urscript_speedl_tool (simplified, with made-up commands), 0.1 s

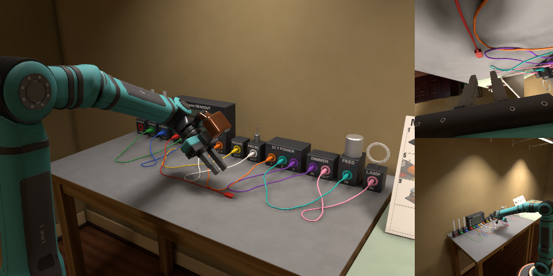R 21 478 1060, 59 64 -49, 64 0 77, 26. Camera 561, -1 34 94, 100 3 0

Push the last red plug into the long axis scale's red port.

speedl(in_tool([0.003, 0.001, 0.010, 0.02, 0.02, 0.01]), a=5)
rq_move(195)
